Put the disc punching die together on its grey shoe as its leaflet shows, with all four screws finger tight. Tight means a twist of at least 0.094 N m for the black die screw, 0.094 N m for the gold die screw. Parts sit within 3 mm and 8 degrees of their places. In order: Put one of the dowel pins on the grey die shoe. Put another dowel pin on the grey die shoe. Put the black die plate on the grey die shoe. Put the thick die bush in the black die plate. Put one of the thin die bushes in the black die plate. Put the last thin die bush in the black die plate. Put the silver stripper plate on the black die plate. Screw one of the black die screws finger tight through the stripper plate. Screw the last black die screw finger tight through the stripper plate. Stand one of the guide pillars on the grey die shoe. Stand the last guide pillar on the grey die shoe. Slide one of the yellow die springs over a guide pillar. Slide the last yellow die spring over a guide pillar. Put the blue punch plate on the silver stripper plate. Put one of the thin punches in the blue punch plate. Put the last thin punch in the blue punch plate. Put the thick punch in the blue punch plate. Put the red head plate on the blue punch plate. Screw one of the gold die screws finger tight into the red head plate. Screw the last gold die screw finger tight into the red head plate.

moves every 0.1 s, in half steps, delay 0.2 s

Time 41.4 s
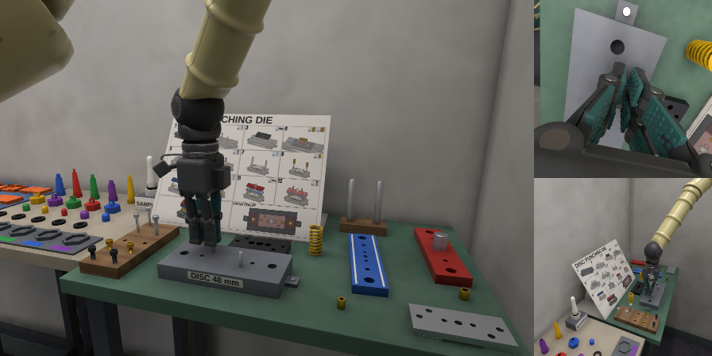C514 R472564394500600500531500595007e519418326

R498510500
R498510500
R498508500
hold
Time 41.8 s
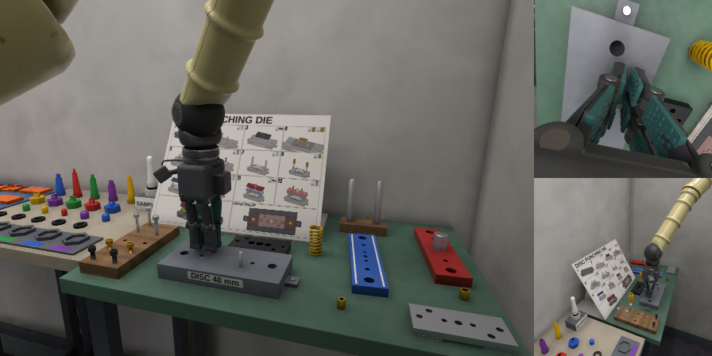C514 R473566394500600500532500595007e518419328

hold
R500500500
hold
hold
hold
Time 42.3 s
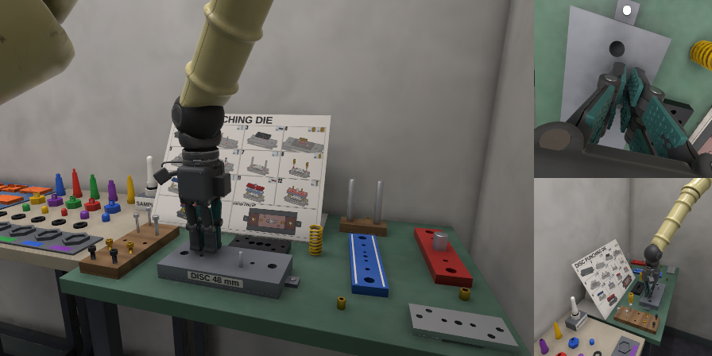C514 R473566394500600500531500595007e518419328

hold
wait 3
R500500500500500500513
hold
hold
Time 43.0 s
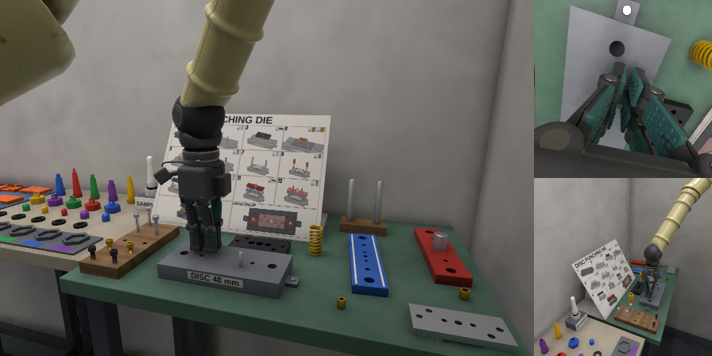C514 R473566394500600500531500595007e518419328

hold
hold
hold
R498488500
R498476500
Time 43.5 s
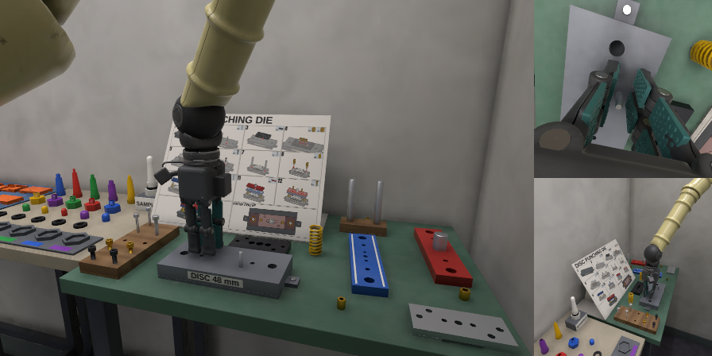C514 R473566394500600500532500595020e519419328

R498458500
R502448500
R511456505
R525474511500500500540
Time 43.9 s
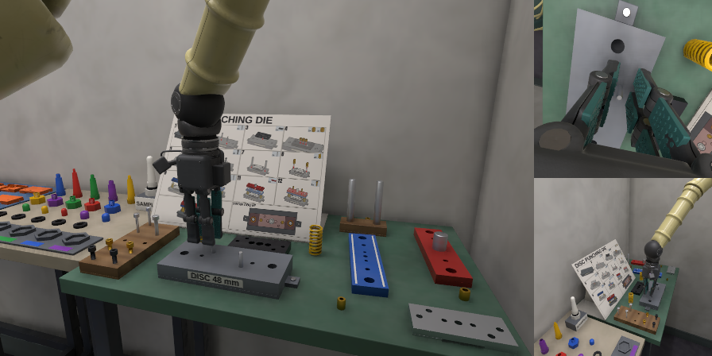C514 R472560394500600500531500595020e519417325

R546494521500500500540e534520486
R565510529500500500540
R582518537500500500534
R588520542
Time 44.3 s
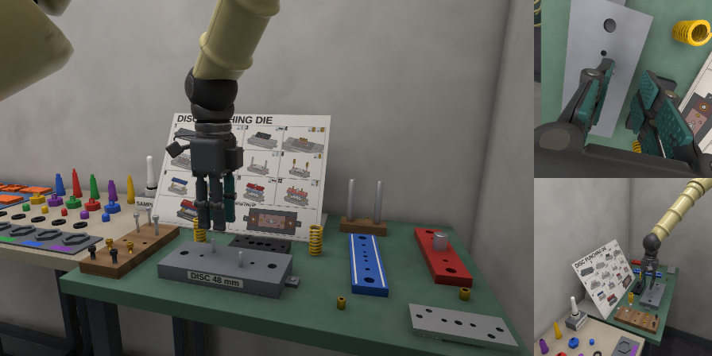C514 R482556398499600500531500595056e526420318

R578520537500498500500
R561518529e532532503
R538520516e519524508
R517522508
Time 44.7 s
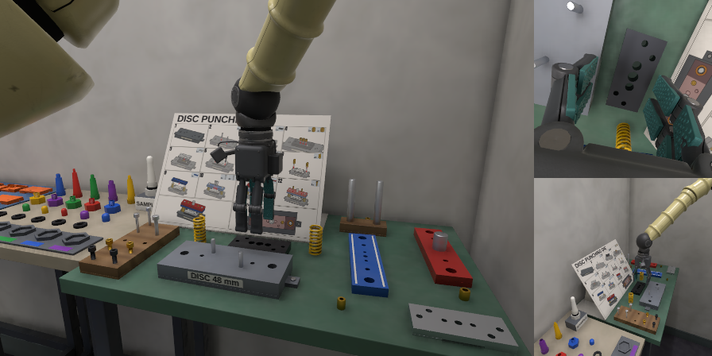C514 R499560406499600500531501595066e535428319

R504518504
R500510502
hold
hold
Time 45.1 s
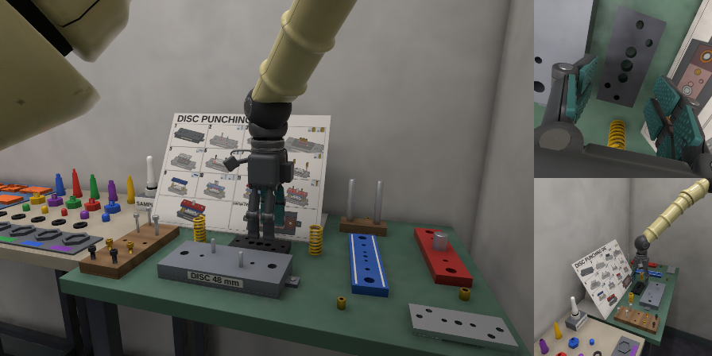C514 R501564407499600500531500595066e536430320

hold
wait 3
R498498500
hold
hold
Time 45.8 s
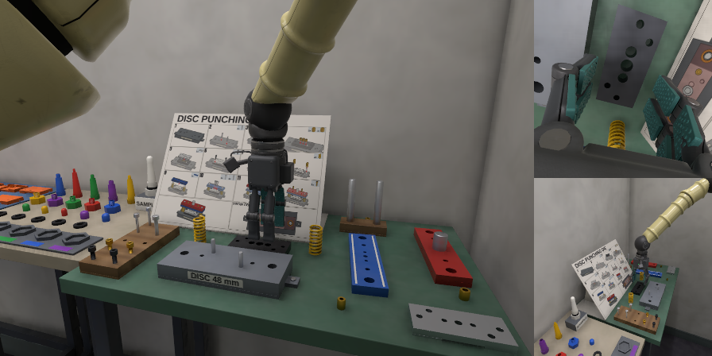C514 R501564407499600500531500595066e536430321

hold
R498508500
R498518500
R500532500
R500538500
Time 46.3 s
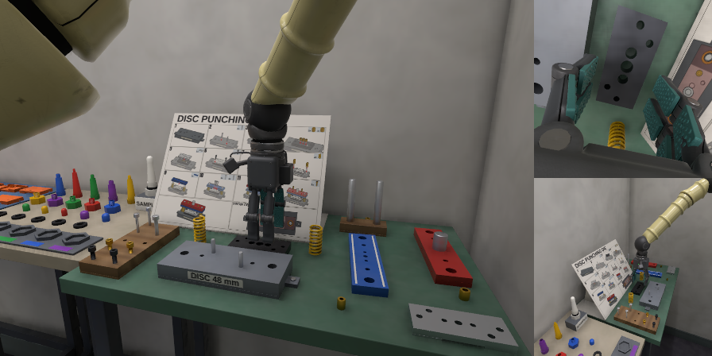C514 R501566407499600500531500595066e535430321

R500534500
R498524500
R498516500
R500508500
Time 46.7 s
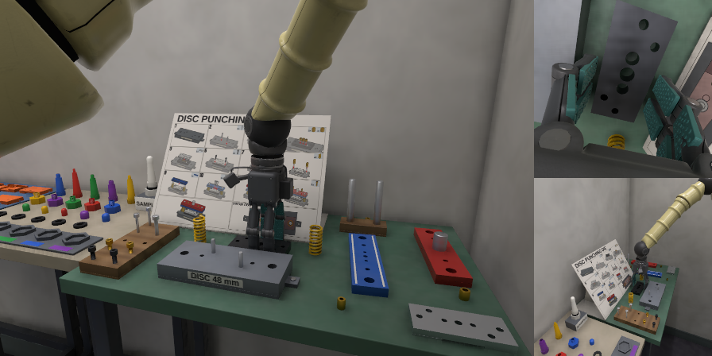C514 R501573407499600500531500595066e535432326

Re506508501
hold
hold
R498500500
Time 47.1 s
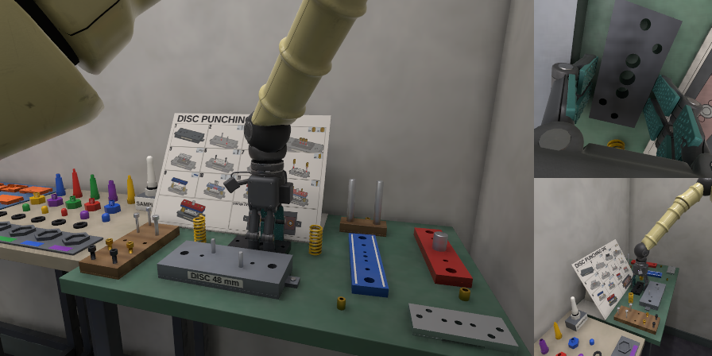C514 R501574407499600500531500595066e535433327

R498500500498500500460
R498500500498500500460
R498500500500500500460
R500500500502500500490
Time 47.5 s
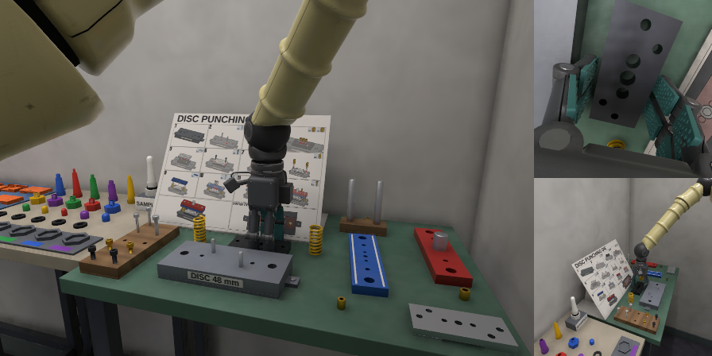C514 R501575407499600499531501595056e535434327

R500500500500500500490
R500500500500500500490
hold
hold
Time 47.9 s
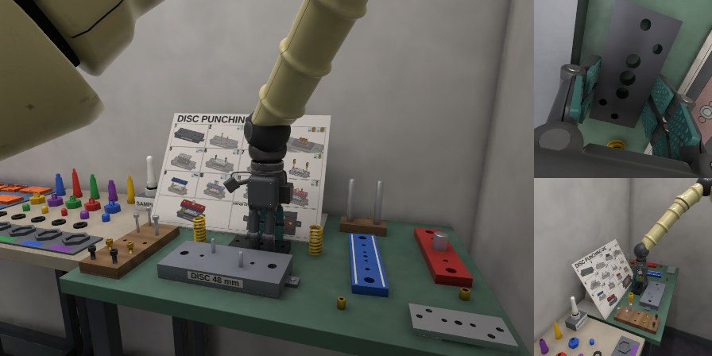C514 R501575407499600499531501595056e535434327

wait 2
R500486500
R498470500
R498446500
R496432498
R490426485e505474452
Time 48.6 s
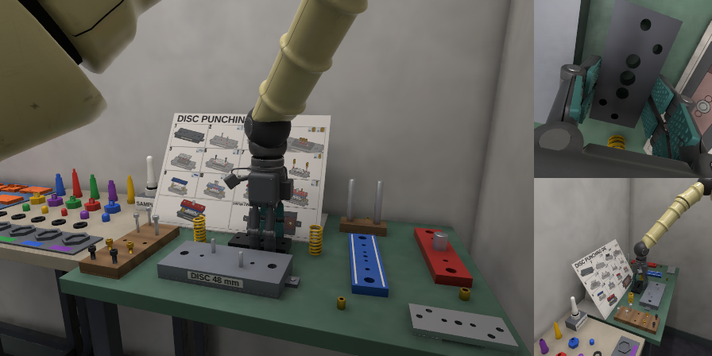C514 R501571407500600499531501595056e535432326

R479436472e501474452
R465456450e495470455
R453476431e488468459
R450486424e486468462
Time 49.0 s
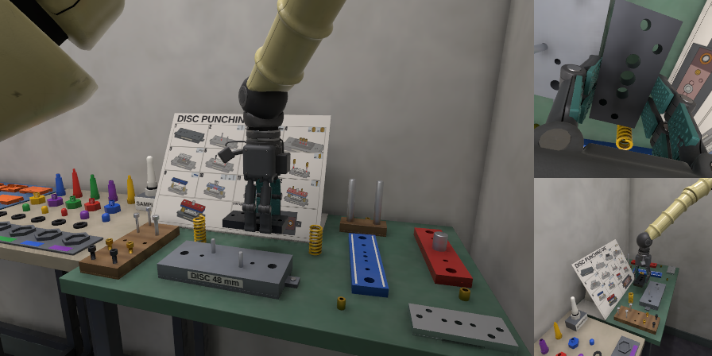C514 R498558402499600500531501595056e535427317

R453492429e488474466
R465496448e490484479
R477502467500502502500e495492489
R489504487e500500498
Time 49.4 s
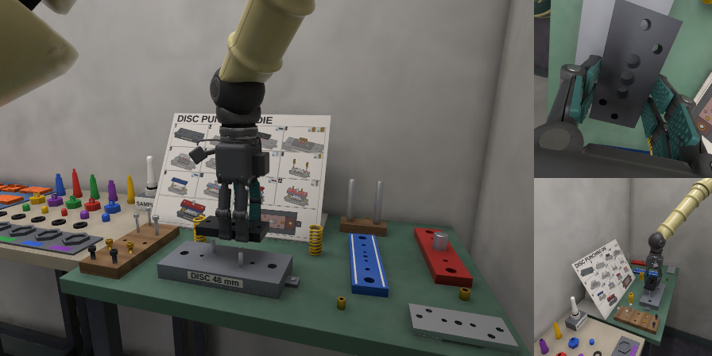C514 R488556387500600500531500595056e532419309

R496504496e502504502
Re502504500
hold
hold
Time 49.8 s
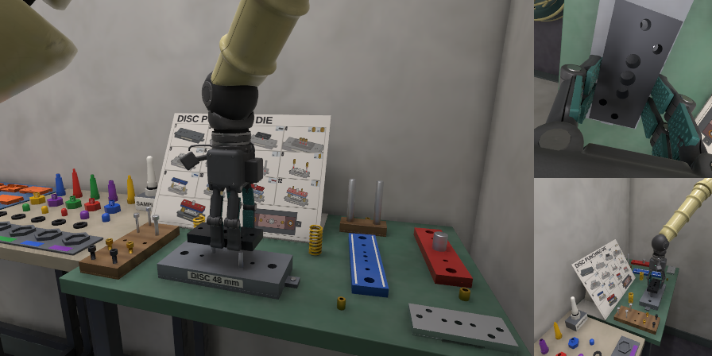C514 R486558385499600499532501595056e531418308

R498496500
R500502502
R500504502
R498504500
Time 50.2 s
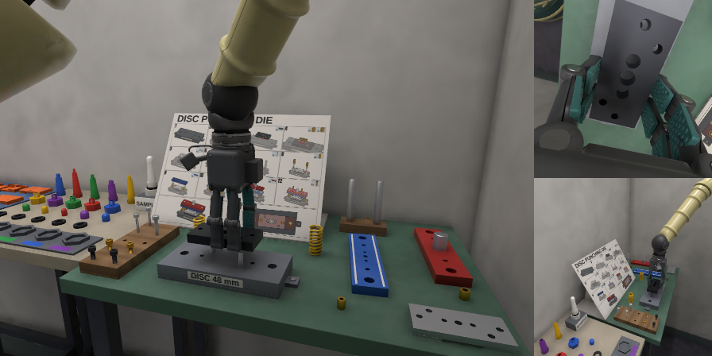C514 R486558385499600500532501595056e531418308

R498504498
R498506498
R498506500
R498506500
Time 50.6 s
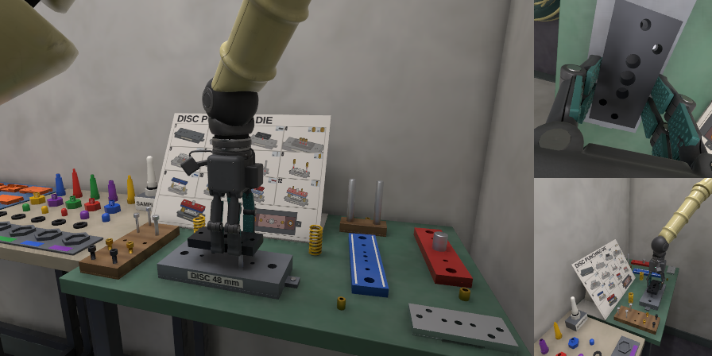C514 R486561385499600500531501595056e530419310

R498504500
R498504500
R500504500
R500504500
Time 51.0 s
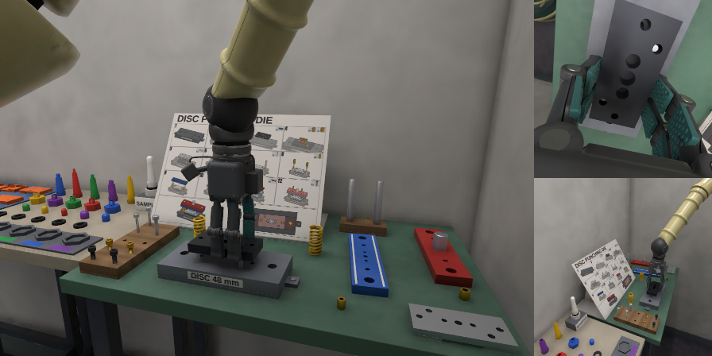C514 R486563385499600500532501595056e530419312

R498504500
R498504500
R498506500
R498506498e506510505
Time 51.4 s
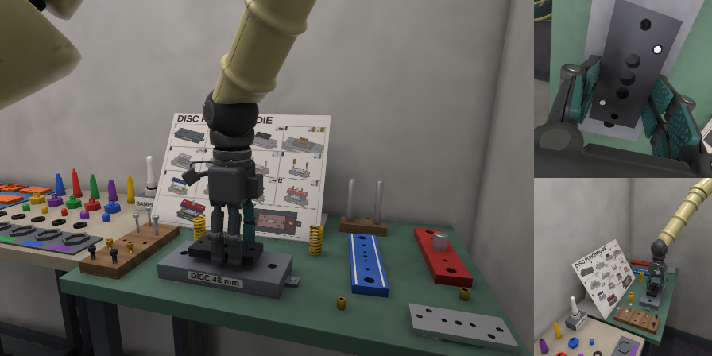C514 R486565385499600500532501595056e529420314

R498504498
R500504500
hold
R498500500
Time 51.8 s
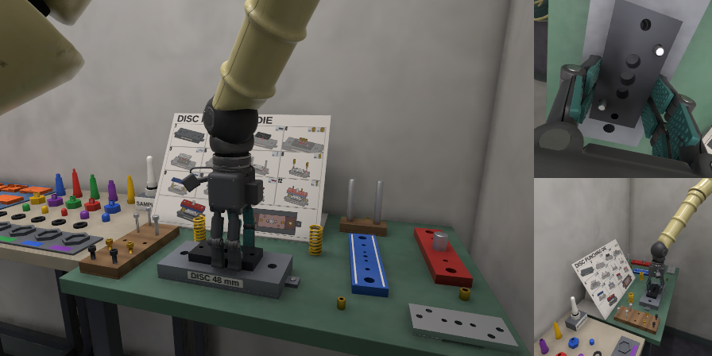C514 R486567385499600500532501595056e530421316

hold
R500496500
hold
hold
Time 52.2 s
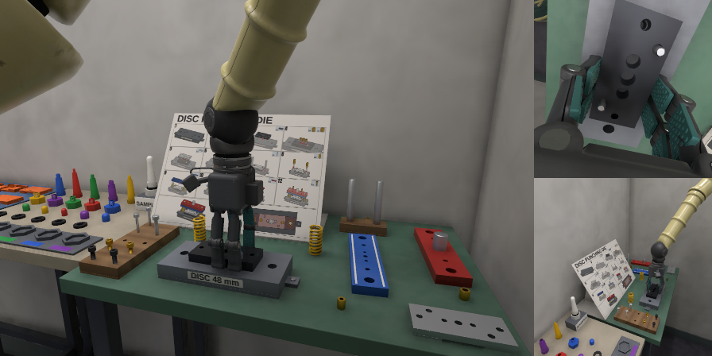C514 R486567385499600500532501595056e530421316

hold
hold
hold
hold
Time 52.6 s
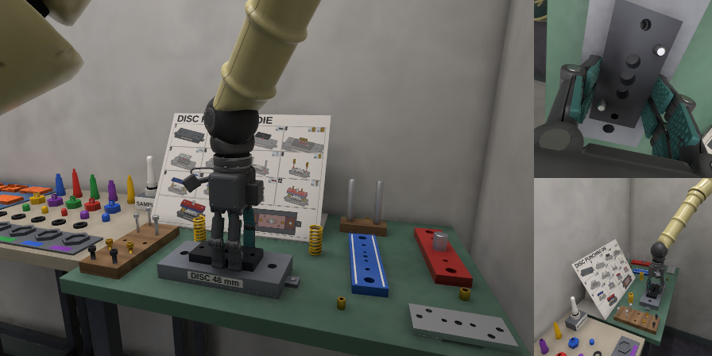C514 R487567385499600500531501595056e530421316

hold
hold
hold
hold
hold
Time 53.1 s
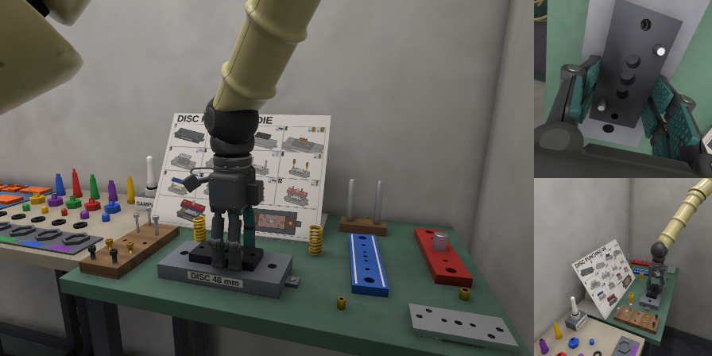C514 R487567385499600500531501595056e530421316

R498500500500500500512
hold
hold
hold
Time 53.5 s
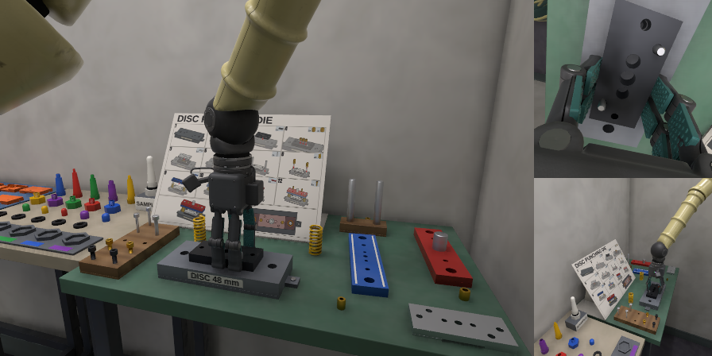C514 R486567385499600500531501595058e530421316

hold
hold
R500486500
R500472498
R498456498
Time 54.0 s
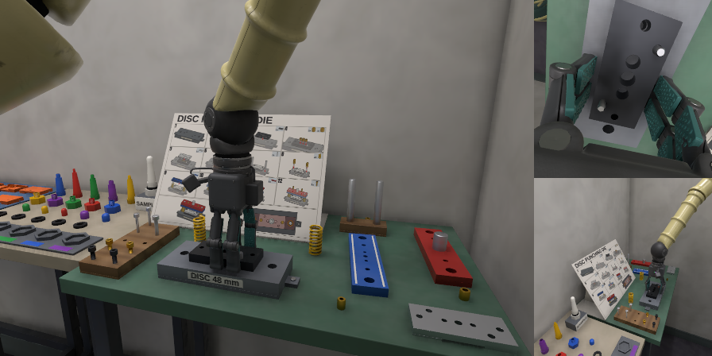C514 R486568385499600500531501595068e530421316

R500446498
R510452497500506500500
R525466495500516500465e513494459
R549488489498528500500e514498463
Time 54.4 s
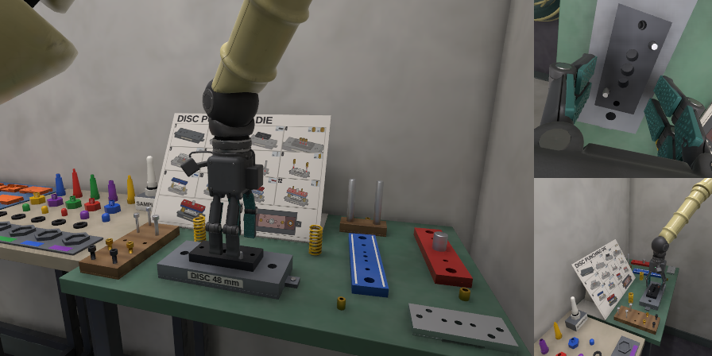C514 R487559385499600500531500595068e531418309

R572502486498542500500e510496463
R589510481500552500500e508496463
R599510479500558498500e506494462
R603512477498562498500
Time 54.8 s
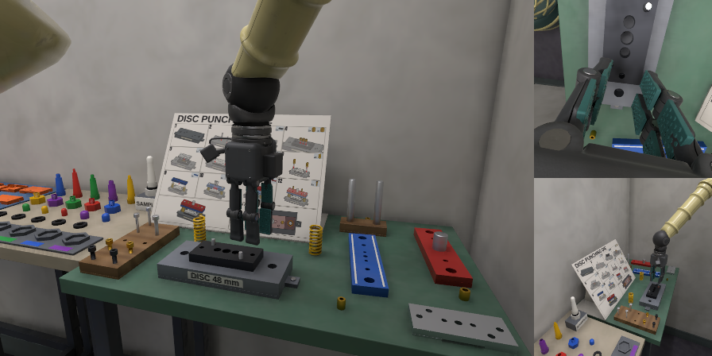C514 R499556382498600500554501584033e534417298

R603512477498562498500
R603512479500560498500e498494478
R603512479500560498500e502498482
R603512479498562498500e484486502
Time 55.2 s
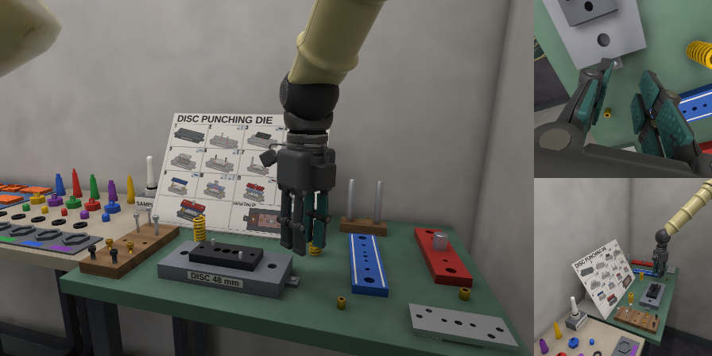C514 R521558377498600500586501552033e535417291

R603512477498562498500e456470531
R601512479498560498500e455472539
R603510479498562498500
R605512479500562498500
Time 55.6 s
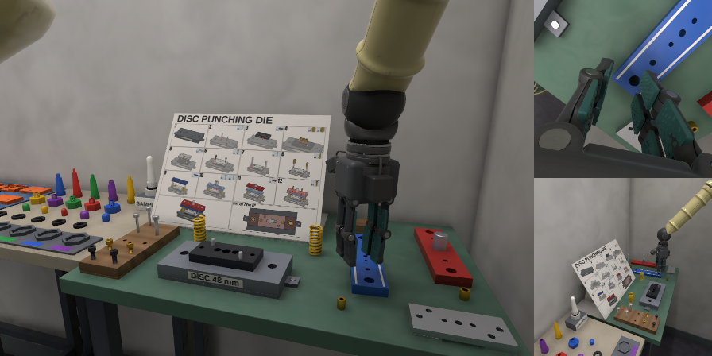C514 R541561372498600500599502514033e532414292

R603514479500560498500
R591510480498554498500
R576506482498546498500
R556508488500534498500
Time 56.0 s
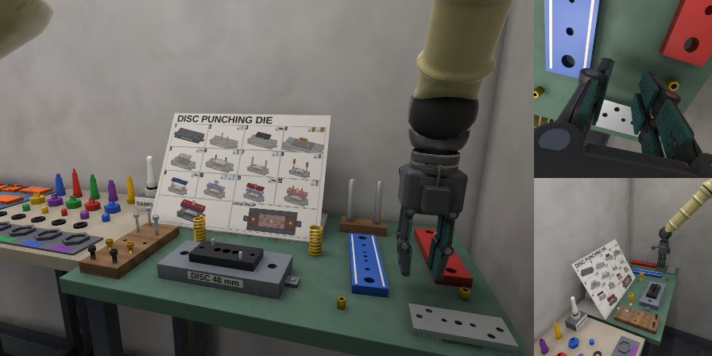C514 R563564367499600500595501468033e531415296

R531512493500520498500e511512505
R512512497e510508505
R502508500e503504506
Re499502506
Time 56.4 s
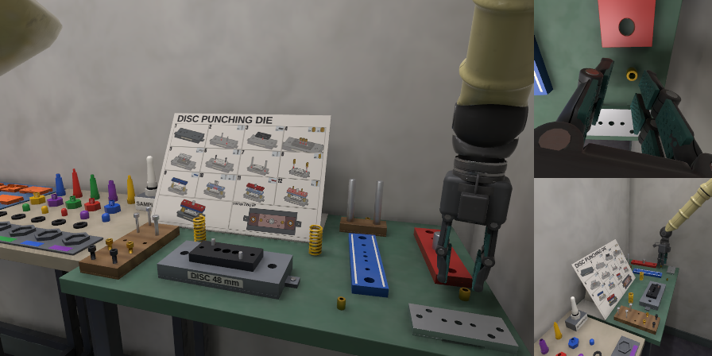C514 R576566364499600500583501444033e534417298

R498500500500500500500
hold
hold
R504504500500500500492
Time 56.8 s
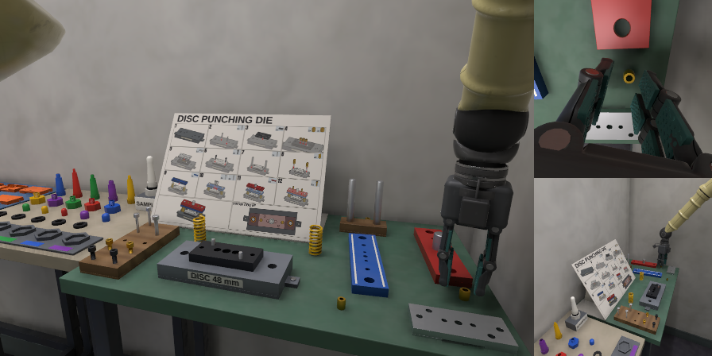C514 R576567364499600500583500444033e534418298

R510512501500500498500
R510520501
R504522500
R500514500
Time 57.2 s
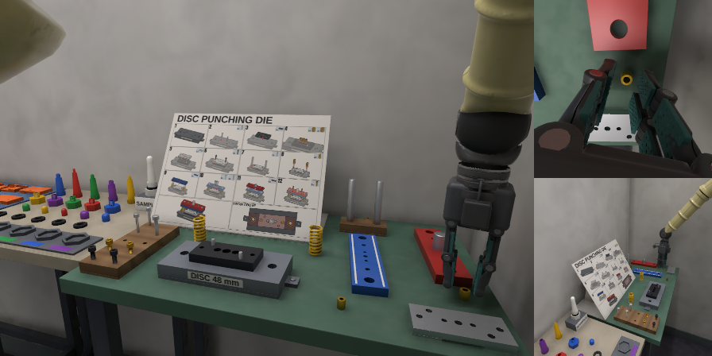C514 R578569364500600500583500444025e535419299

R500508500
hold
hold
hold
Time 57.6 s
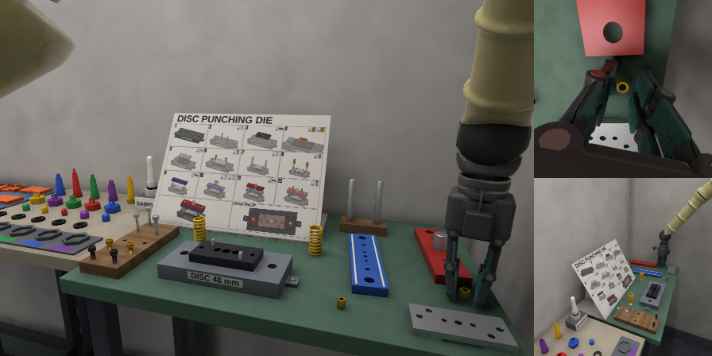C514 R578572364500600500583500444025e537421301

hold
R498498500500500500475
hold
hold
hold
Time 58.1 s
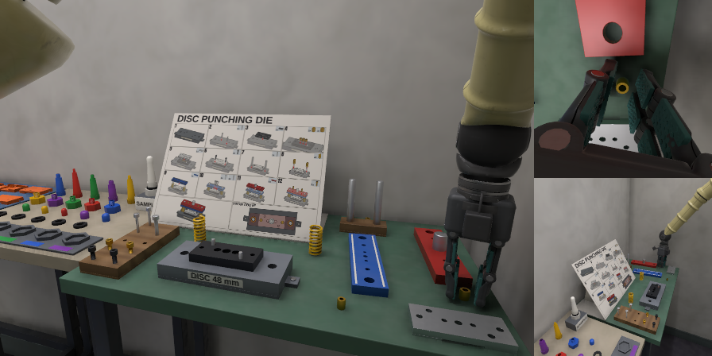C514 R578572364500600500583500444015e537421301

hold
hold
R498486498
R498472498
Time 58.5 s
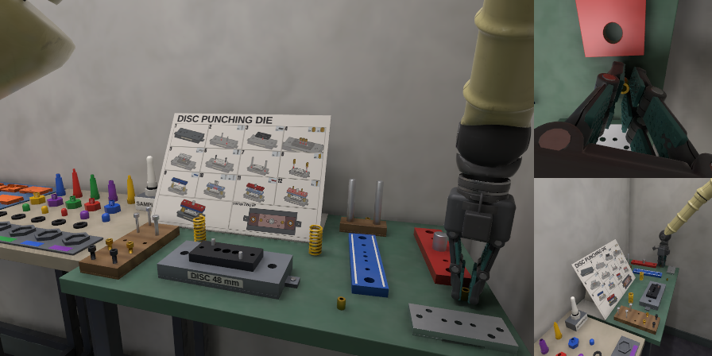C514 R578572365500600500583500444009e537421301

R496454500
R490444503e469468491
R469456507500504500500e452462513
R449474510500508500500e449466527
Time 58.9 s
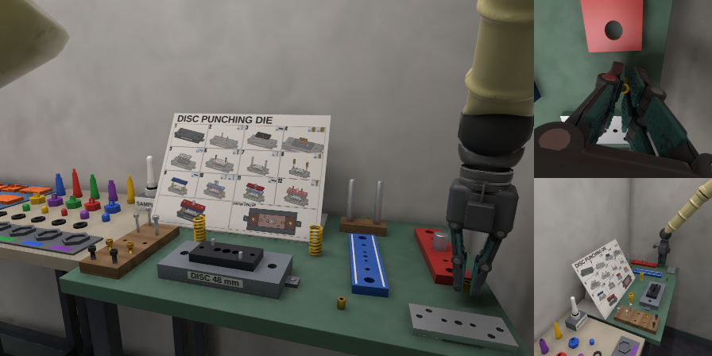C514 R578567364500600500583500444009e535418298

R424486518500512500500e444468530
R403488520500516502500e438466531
R393488521500516500500e434466535
R389488522500516500500
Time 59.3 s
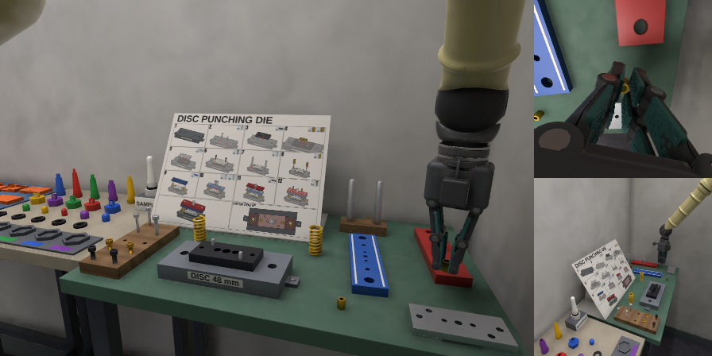C514 R565560368500600500579500438009e520409305

R389490522500518502500
R391492522500518502500
R391490522500516502500
R389488522500516502500
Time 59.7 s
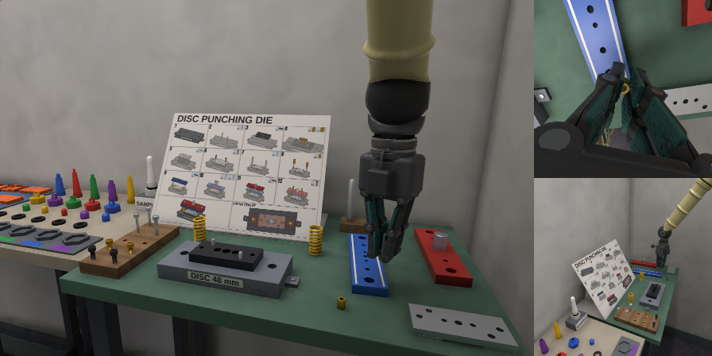C514 R542558372501600500570500428009e503402313

R389488522500516502500
R391490522500516502500
R391492522500518502500e428486518
R391490522500518502500e426488514
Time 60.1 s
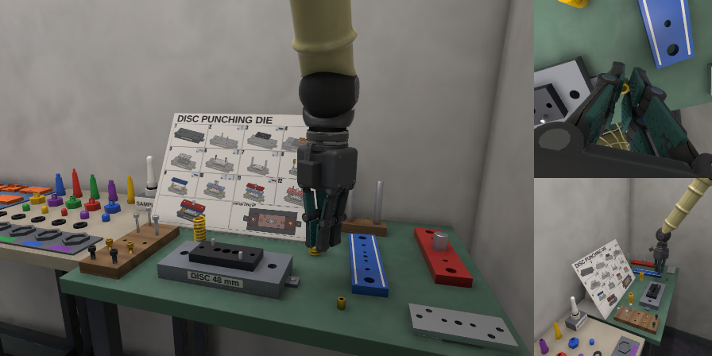C514 R518556378501600500561499421009e485397320

R393488523500516502500e426488512
R397490521500516502500
R413500519502514502500
R434508515502512502500
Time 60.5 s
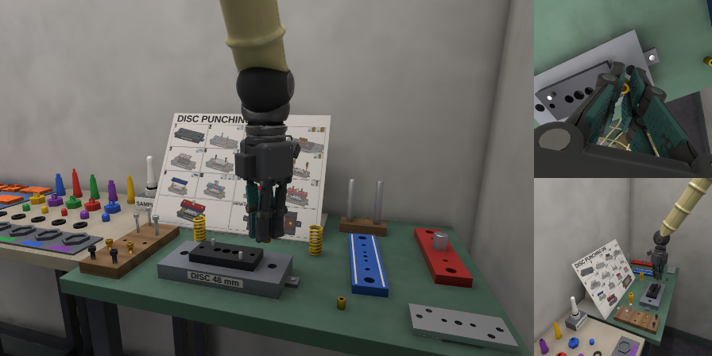C514 R495554383501600499550499413009e467395324

R461518510
R481522506500502502500
R494520503
R500512500
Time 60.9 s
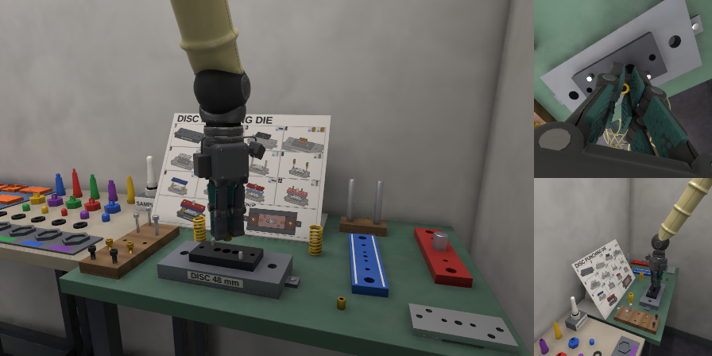C514 R484556385500600500544500410009e461395327

hold
hold
hold
hold
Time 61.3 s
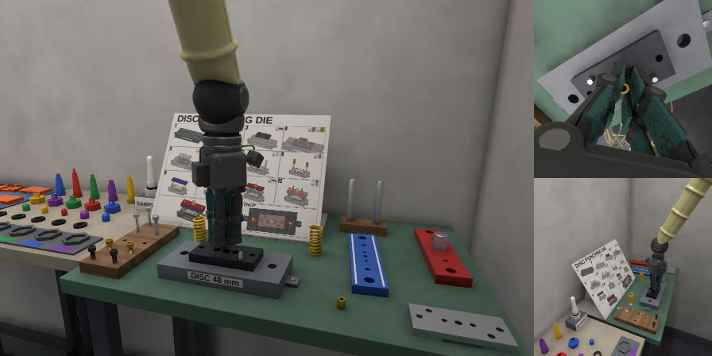C514 R483559386500600500544500410009e462397330

R500502502
R502504504
R502508504
R502510502
R500510500
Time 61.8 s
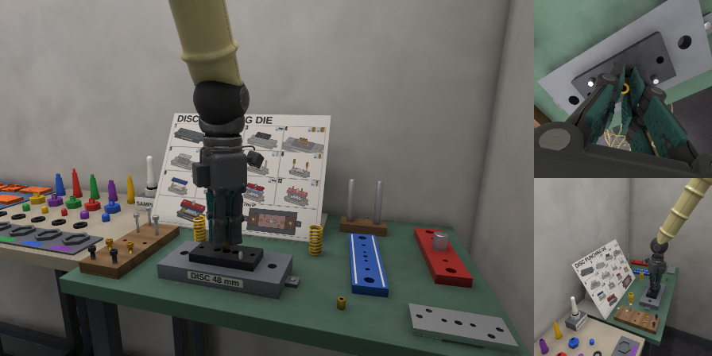C514 R483559386500600500544500410009e463397330

R500510500
R498510500
R498508500
R500506500
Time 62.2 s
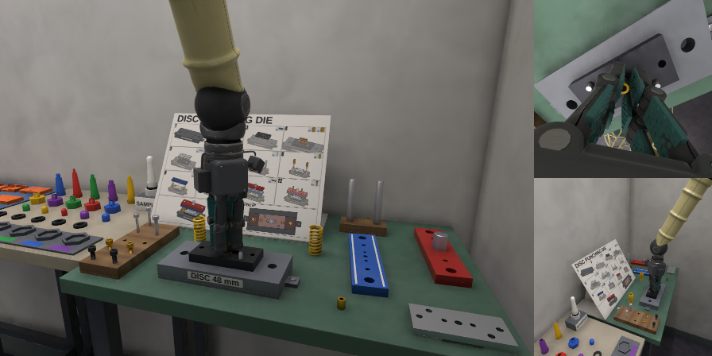C514 R483562386500600500544500410009e463398332

hold
hold
hold
R498500500500500498513
